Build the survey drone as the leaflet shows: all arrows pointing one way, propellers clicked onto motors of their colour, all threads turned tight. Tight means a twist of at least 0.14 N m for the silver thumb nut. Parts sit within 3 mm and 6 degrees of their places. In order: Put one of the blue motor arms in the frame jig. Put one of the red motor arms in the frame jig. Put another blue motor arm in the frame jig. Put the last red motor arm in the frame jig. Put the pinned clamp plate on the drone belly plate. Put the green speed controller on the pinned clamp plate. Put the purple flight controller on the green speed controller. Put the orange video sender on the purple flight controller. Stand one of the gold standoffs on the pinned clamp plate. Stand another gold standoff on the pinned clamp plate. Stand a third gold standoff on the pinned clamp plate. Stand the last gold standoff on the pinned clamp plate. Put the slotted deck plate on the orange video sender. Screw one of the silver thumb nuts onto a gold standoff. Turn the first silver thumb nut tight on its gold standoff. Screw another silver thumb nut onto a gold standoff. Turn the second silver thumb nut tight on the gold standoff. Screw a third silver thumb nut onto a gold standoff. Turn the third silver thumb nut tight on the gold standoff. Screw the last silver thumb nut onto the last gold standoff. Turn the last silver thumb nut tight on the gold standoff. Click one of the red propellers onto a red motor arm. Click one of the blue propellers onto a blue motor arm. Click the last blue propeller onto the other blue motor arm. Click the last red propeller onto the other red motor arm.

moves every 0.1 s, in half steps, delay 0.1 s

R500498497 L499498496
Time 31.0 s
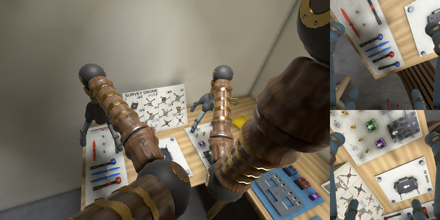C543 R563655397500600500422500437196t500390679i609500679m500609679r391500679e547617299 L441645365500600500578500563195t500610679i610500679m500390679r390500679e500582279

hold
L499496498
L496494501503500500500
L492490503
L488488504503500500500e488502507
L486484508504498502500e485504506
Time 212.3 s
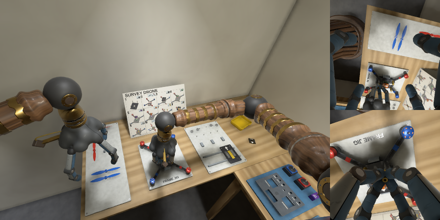C543 R504690359500600500425500566008t500487678i513500679m500514679r486500679e605616382 L437636330500600500403500523150t500585679i585500679m500415679r415500679e372571249

R502524499i491501496r510499495e498508497
R502532499e499514496
R503532498
R504526499
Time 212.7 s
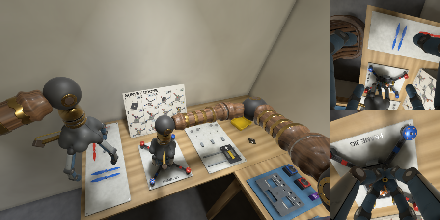C543 R504696359500600500425500566008t500487678i513500679m500514679r486500679e605618381 L437636330500600500403500523150t500585679i585500679m500415679r415500679e372571249

R504518499
R503512498
hold
R502500499
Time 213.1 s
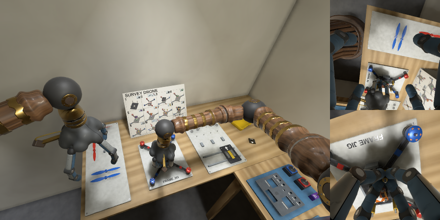C543 R504700359500600500425500566008t500487678i513501679m500514679r486500679e605620380 L437636330500600500403500523150t500585679i585500679m500415679r415500679e372571249

hold
Rt500506497i491499494r510500494
hold
Rt500504498i494500496m500495497r507500496
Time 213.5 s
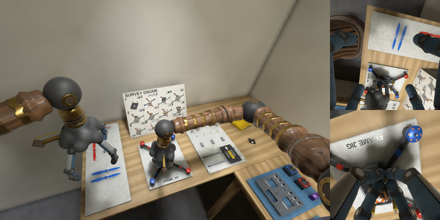C543 R504700359500600500425500566008t500487679i513500679m500514679r486500679e605620380 L437636330500600500403500523150t500585679i585500679m500415679r415500679e372571249

Rt500501500i498500500m500499500r502500500
Rt500499500i501500501m500501500r499500500
Rt500499500m500502500r498500500
Rt500498499i502500499m500502499r498500499
Rt500497500i503500500m500503500r497500500
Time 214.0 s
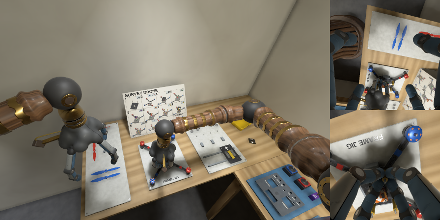C543 R504700359500600500425500566011t500485679i515500680m500516679r484500679e605620380 L437636330500600500403500523150t500585679i585500679m500415679r415500679e372571249

Rt500493500i508500500m500506500r494500500
Ri507500500
Rt500496500
hold
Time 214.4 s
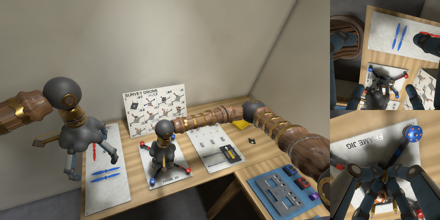C543 R504700359500600500425500566022t500479679i521500679m500521679r479500679e605620380 L437636330500600500403500523150t500585679i585500679m500415679r415500679e372571249

R502496499
R502486499
R503474498
R503456498i499500500
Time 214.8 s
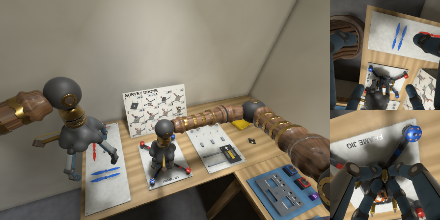C543 R504698359500600500425500566024t500478679i522500679m500522679r478500679e605618381 L437636330500600500403500523150t500585679i585500679m500415679r415500679e372571249

R502448499e497472510
R503458500
R503474498
R502488499
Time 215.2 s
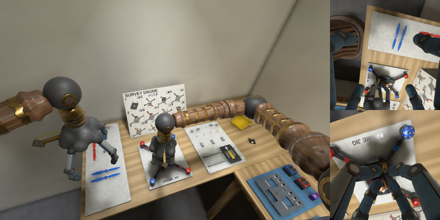C543 R504689359500600500425500566024t500478679i522500679m500522679r478500679e605614382 L437636330500600500403500523150t500585679i585500679m500415679r415500679e372571249

hold
hold
R503498498
hold
hold
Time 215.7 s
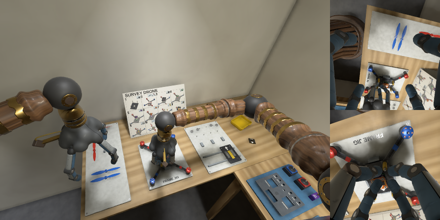C543 R504688359500600500425500566024t500478679i521500679m500522679r478500679e605614382 L437636330500600500403500523150t500585679i585500679m500415679r415500679e372571249

Rt500493503i511500504m500507503r490500504
Rt500468508i533500508m500532508r462500509
Rt500438507i583500502m500563507r414500501
Rt500434501i606500481m500576498r394500481
Rt500444492i581500478m500560492r415500472
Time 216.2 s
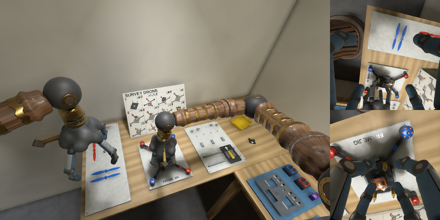C543 R504688359500600500425500566109t500434688i573500689m500563688r424500689e605614382 L437636330500600500403500523150t500585679i585500679m500415679r415500679e372571249

Rt500467491i545500479
Ri516500489m500514495r483500487
Rt500494498i514500490r490500492
Ri510500492
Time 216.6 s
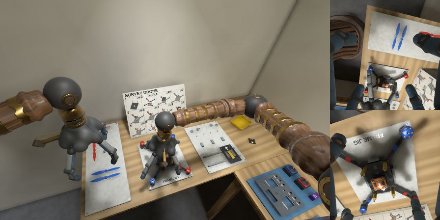C543 R504688359500600500425500566196t500390679i637500665m500608679r363500665e605614382 L437636330500600500403500523150t500585679i585500679m500415679r415500679e372571249

Rt500504501m500498500r493500493
R514500502500502500500t500515500m500492500r496500496
R529502506500504500500t500513500m500488500
R557506513500508500500t500510500m500489500
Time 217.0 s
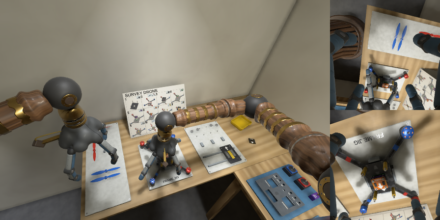C543 R506688359500600500425500567185t500399679i646500657m500604679r358500661e608614382 L437636330500600500403500523150t500585679i585500679m500415679r415500679e372571249

R584508519500512500500t500505500m500489500e585502487
R601510525501514502500t500505500m500489500e603496481
R608512524500514500500t500505500m500489500e610496473
R611512525499514498500t500506500m500489500e610500463
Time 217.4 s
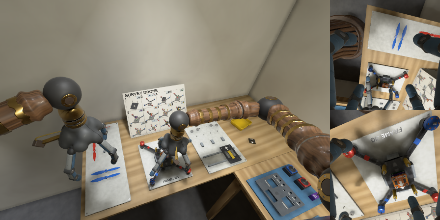C543 R524691364499600501432499573162t500408679i646500658m500590679r358500661e631614377 L437636330500600500403500523150t500585679i585500679m500415679r415500679e372571249

R609512526500514500500t500507500m500489500e608494457
R609512526500516500500t500508500m500495500e604490452
R609512526499516498500t500508500m500495500e599488449
R608512524499514498500t500508500m500496500e597488443
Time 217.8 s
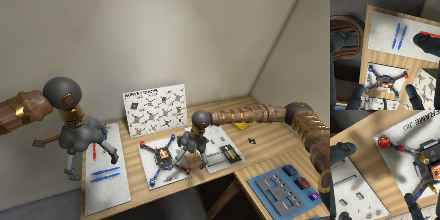C543 R548694370499600500441499580144t500416679i646500658m500579679r358500661e655612366 L437636330500600500403500523150t500585679i585500679m500415679r415500679e372571249

R609512526500514497500t500501500m500499500e590486440
R609512526500516497500t500503500i498500501m500489500r498500498e583484438
R609512526500516500500t500499500i500499500m500499500r496500496e580480433
R608512524500514500500t500503500i501500499
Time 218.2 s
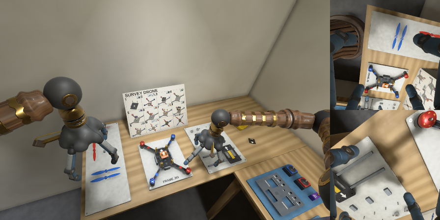C543 R572696376500600500450500587133t500421679i645500659m500573679r359500662e675609351 L437636330500600500403500523150t500585679i585500679m500415679r415500679e372571249

R609512526502514499500t500503500r497500497
R606512525500516497500
R602512523499516498500
R590510520500512500500r497500497e539482448
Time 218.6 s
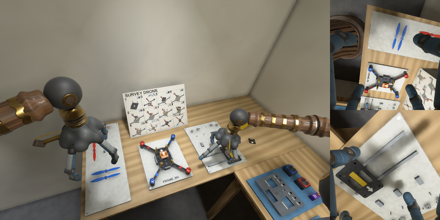C543 R596700382500600500461500592132t500424679i646500657m500575679r361500663e689606335 L437636330500600500403500523150t500585679i585500679m500415679r415500679e372571249

R574506515502510499500r497500497
R551504512502508499500r497500497
R529502506
R514500502r495500496
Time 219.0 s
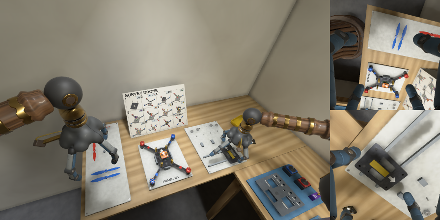C543 R610701385499600500467499594132t500424679i646500657m500575679r363500665e694604327 L437636330500600500403500523150t500585679i585500679m500415679r415500679e372572249

Rr494500495
hold
Rr495500496
R500498497r495500496
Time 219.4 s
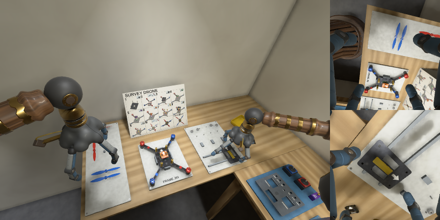C543 R612701385500600500467500594132t500424679i646500657m500575679r360500663e694603327 L437636330500600500403500523150t500585679i585500679m500415679r415500679e372572249

Rr495500496
Rr496500496
R498498497
Rr498500498
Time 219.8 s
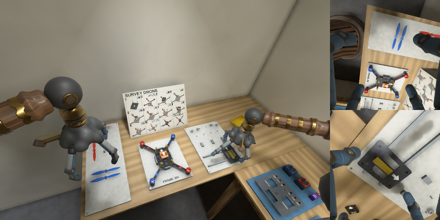C543 R612701385500600500467500594132t500424679i646500657m500575679r355500659e694603327 L437636330500600500403500523150t500585679i585500679m500415679r415500679e372572249

hold
hold
R500512497
R500528497500502500500
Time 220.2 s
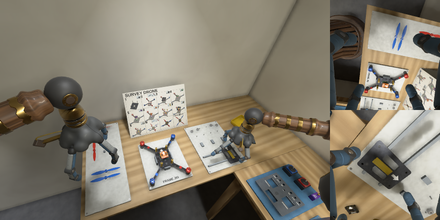C543 R611702385500600500467500594132t500424679i646500657m500575679r354500657e694604327 L437636330500600500403500523150t500585679i585500679m500415679r415500679e372572249

R499538498
R499540498
R502530499
R500518497
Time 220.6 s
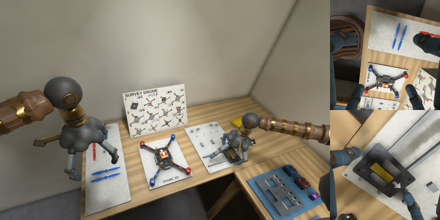C543 R611711385500600500468500595132t500424679i646500657m500575679r354500657e692609327 L437636330500600500403500523150t500585679i585500679m500415679r415500679e372572249

R500508497
hold
hold
Rt500502500m500497500
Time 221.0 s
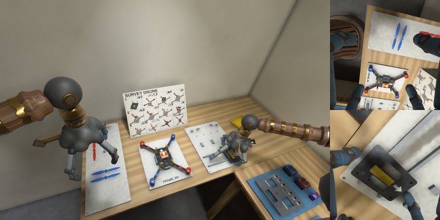C543 R611712385500600501468499595132t500424679i646500657m500576679r354500657e692610327 L437636330500600500403500523150t500585679i585500679m500415679r415500679e372572249

Rt500504500m500495500
Rt500504500
Rt500504500m500495500
Rt500505500m500495500
Rm500495500
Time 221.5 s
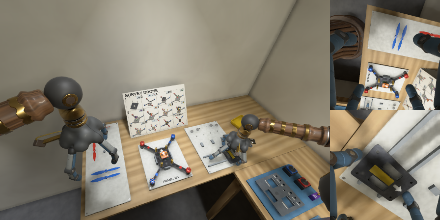C543 R611712385500600501468499595122t500430679i646500657m500571679r354500657e692610326 L437636330500600500403500523150t500585679i585500679m500415679r415500679e372572249

Rt500505500m500495500
Rt500505500m500495500
Rt500501499i499500500m500498500
Rt500504499i496500503m500492499r505500504
Rt500505499i493500506m500491499r507500506
R500494497i492500506r508500506
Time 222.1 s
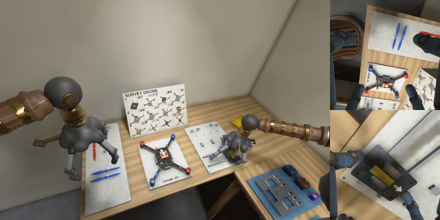C543 R611712385500600501468499595116t500432679i643500660m500568679r357500660e692610327 L437636330500600500403500523150t500585679i585500679m500415679r415500679e372572249

R499488498t500506499i492500506r508500506
R500484500i492500506r508500506e497484512
R500486497i492500505r508500505e499486508
R500492497i492500505m500491500r508500505
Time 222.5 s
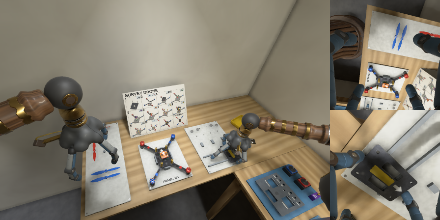C543 R612709385500600500468500595116t500433679i633500667m500568679r367500667e693607327 L437636330500600500403500523150t500585679i585500679m500415679r415500679e372571249

Ri492500505r508500505
Ri494500504m500491499r507500504
Ri494500504r506500504
R498496497i495500503r505500503
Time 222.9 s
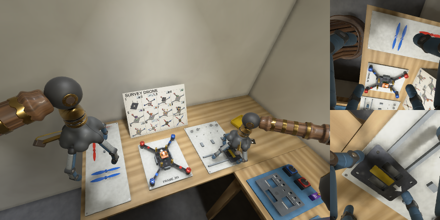C543 R612709385500600500468500595116t500433679i625500672m500568679r375500672e693608327 L437636330500600500403500523150t500585679i585500679m500415679r415500679e372571249

R490486497
R478472494
R450462490
R422458489
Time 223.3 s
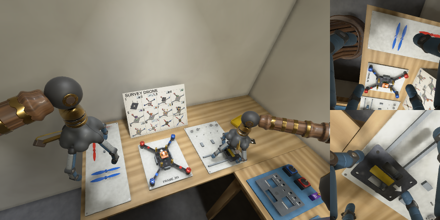C543 R606704384500600500468499595116t500433679i622500674m500568679r378500674e691607330 L437636330500600500403500523150t500585679i585500679m500415679r415500679e372571249

R400462487e451508571
R391468484e441512579
R387474482e433520577
R387476482e423522577
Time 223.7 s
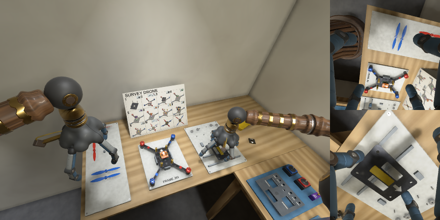C543 R582697382500600500468500595116t500433679i622500674m500568679r378500674e679610346 L437636330500600500403500523150t500585679i585500679m500415679r415500679e372571249

R390478483e419518575
R390480483e414520572
R387482482501500502500e410520567
R387486482e402518563
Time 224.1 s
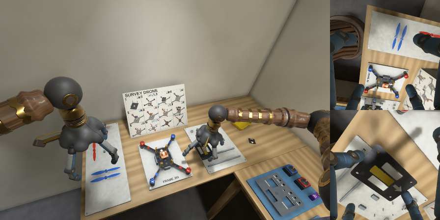C543 R557693378500600501468499595116t500433679i622500674m500568679r378500674e660614362 L437636330500600500403500523150t500585679i585500679m500415679r415500679e372571249

R388488484e396518558
R388490484e394516552
R390492483e392514546
R394496482e395514536
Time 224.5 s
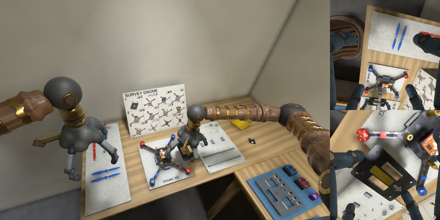C543 R532691375500600501468500595116t500433679i622500674m500568679r378500674e636617374 L437636330500600500403500523150t500585679i585500679m500415679r415500679e372571249

R409500485e409514525
R427504489502500503500e428510517
R454510492
R476510495
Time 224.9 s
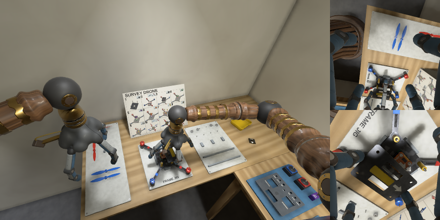C543 R515692372500600501468499595116t500433679i622500674m500568679r378500674e619619378 L437636330500600500403500523150t500585679i585500679m500415679r415500679e372571249

R493506498
hold
hold
hold
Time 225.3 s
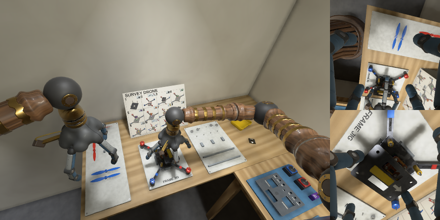C543 R514693372499600501468498595116t500433679i622500674m500568679r378500674e618620378 L437636330500600500403500523150t500585679i585500679m500415679r415500679e372571249

hold
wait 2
R506498501
hold
hold
